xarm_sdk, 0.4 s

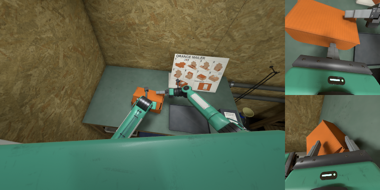R 616 -170 92, 28 86 -43, 41 -51 -76, 85. L 495 -75 131, 44 -22 -87, -30 -95 9, 0. Base. Head -3 58. Camera 123 -5 851, 53 -3 -85, -5 -100 0
right.set_servo_cartesian([615.9, -169.7, 91.8, -119.4, -29.7, -2.4])
right.set_gripper_position(655)
left.set_servo_cartesian([494.6, -74.9, 131.1, 174.3, -28.6, -14.9])
left.set_gripper_position(0)
base.move(0.0, 0.0, 0.0)
head.move(-2.9, 57.6)

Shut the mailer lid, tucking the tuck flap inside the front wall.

right.set_servo_cartesian([614.5, -168.4, 90.6, -119.3, -29.2, -2.3])
right.set_gripper_position(651)
left.set_servo_cartesian([503.0, -78.3, 143.2, 174.1, -28.9, -14.8])
left.set_gripper_position(1)
head.move(-2.8, 57.6)
